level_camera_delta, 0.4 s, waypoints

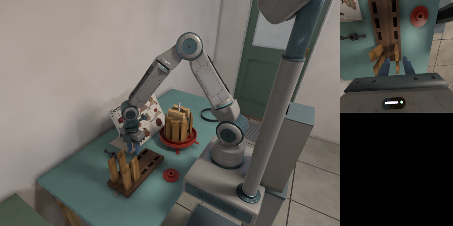R -164 667 735, 1 100 0, 85 0 -52, 36. Base. Camera 894, 1 53 85, 100 -1 0

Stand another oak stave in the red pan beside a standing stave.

R496563494500504500500 B500500500
